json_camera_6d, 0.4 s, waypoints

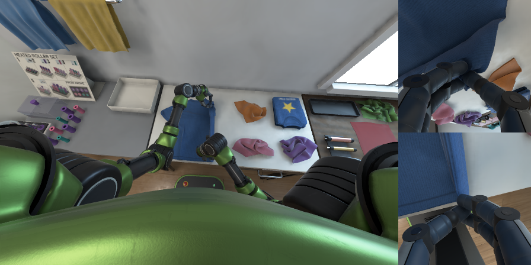R 64 139 758, 29 40 87, 95 -2 -31, 0, tips 0 -2 144, 12 0 146, -12 0 146. L 69 -186 858, 49 37 79, 55 -83 5, 0, tips 0 6 146, 12 -5 147, -12 -6 147. Base. Head 3 66. Camera 1600, 0 -41 -91
{"right": {"position": [0.064, 0.139, 0.758], "rotation": [0.111, -0.916, 0.386, 0.951, -0.015, -0.310], "gripper": 0.000, "thumb": [0.000, -0.002, 0.144], "index": [0.012, 0.000, 0.146], "middle": [-0.012, 0.000, 0.146]}, "left": {"position": [0.069, -0.186, 0.858], "rotation": [-0.676, -0.407, 0.614, 0.551, -0.833, 0.054], "gripper": 0.000, "thumb": [0.000, 0.006, 0.146], "index": [0.012, -0.005, 0.147], "middle": [-0.012, -0.006, 0.147]}, "base": [0.000, 0.000, 0.000], "head": [0.049, 1.151]}

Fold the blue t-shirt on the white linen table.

{"right": {"position": [0.038, 0.142, 0.766], "rotation": [0.109, -0.920, 0.376, 0.920, -0.050, -0.389], "gripper": 0.000, "thumb": [0.000, 0.019, 0.131], "index": [0.012, -0.019, 0.135], "middle": [-0.012, -0.019, 0.135]}, "left": {"position": [0.015, -0.179, 0.882], "rotation": [-0.641, -0.318, 0.698, 0.473, -0.881, 0.034], "gripper": 0.000, "thumb": [0.000, -0.020, 0.130], "index": [0.012, 0.015, 0.136], "middle": [-0.012, 0.015, 0.136]}, "base": [0.000, 0.000, 0.000], "head": [0.049, 1.151]}
